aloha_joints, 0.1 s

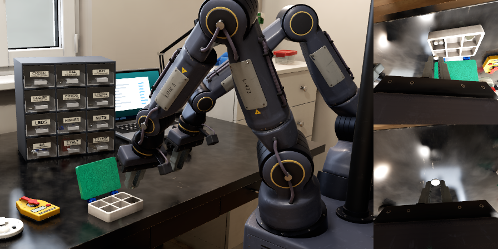R joints -56 52 -16 93 -26 38 62, 452 113 63, 34 0 -94, -2 100 0, 19. L joints 37 12 17 126 -13 12 -29, 426 304 70, 49 -13 -86, 26 97 0, 10. Torso joints 402. Camera -430 1077 516, 64 -73 -25, -74 -67 4
[0.653, 0.201, 0.304, 2.208, -0.233, 0.203, -0.509, 0.10, -0.982, 0.915, -0.275, 1.618, -0.446, 0.671, 1.087, 0.17, 0.402]

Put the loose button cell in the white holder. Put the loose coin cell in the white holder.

[0.702, 0.192, 0.336, 2.213, -0.202, 0.210, -0.556, 0.07, -0.976, 0.915, -0.267, 1.613, -0.444, 0.667, 1.078, 0.12, 0.402]
